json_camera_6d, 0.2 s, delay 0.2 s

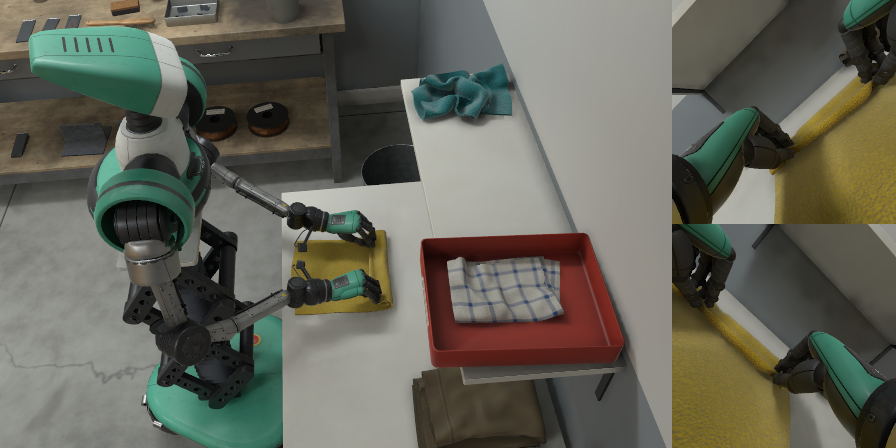R 99 183 1754, 67 43 61, 71 -63 -33, 1, tips 16 36 126, 21 52 126, 4 53 128, -12 47 121, -27 49 109. L 95 55 1871, 67 51 53, -73 33 60, 0, tips 16 -40 125, 21 -54 127, 3 -52 126, -12 -47 121, -27 -49 109. Base. Camera 2241, -6 -67 -74
{"right": {"position": [0.099, 0.183, 1.754], "rotation": [-0.238, -0.649, 0.723, 0.706, -0.626, -0.330], "gripper": 0.001, "thumb": [0.016, 0.036, 0.126], "index": [0.021, 0.052, 0.126], "middle": [0.004, 0.053, 0.128], "ring": [-0.012, 0.047, 0.121], "little": [-0.027, 0.049, 0.109]}, "left": {"position": [0.095, 0.055, 1.871], "rotation": [-0.128, 0.790, -0.600, -0.730, 0.335, 0.596], "gripper": 0.000, "thumb": [0.016, -0.040, 0.125], "index": [0.021, -0.054, 0.127], "middle": [0.003, -0.052, 0.126], "ring": [-0.012, -0.047, 0.121], "little": [-0.027, -0.049, 0.109]}, "base": [0.000, 0.000, 0.000]}

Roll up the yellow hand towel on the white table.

{"right": {"position": [0.091, 0.181, 1.752], "rotation": [-0.238, -0.679, 0.695, 0.844, -0.498, -0.197], "gripper": 0.030, "thumb": [0.015, 0.024, 0.124], "index": [0.021, 0.070, 0.126], "middle": [0.004, 0.070, 0.126], "ring": [-0.012, 0.067, 0.122], "little": [-0.028, 0.070, 0.109]}, "left": {"position": [0.088, 0.054, 1.865], "rotation": [-0.129, 0.763, -0.634, -0.864, 0.227, 0.449], "gripper": 0.029, "thumb": [0.015, -0.024, 0.124], "index": [0.021, -0.069, 0.126], "middle": [0.004, -0.068, 0.125], "ring": [-0.013, -0.069, 0.122], "little": [-0.028, -0.070, 0.109]}, "base": [0.000, 0.000, 0.000]}
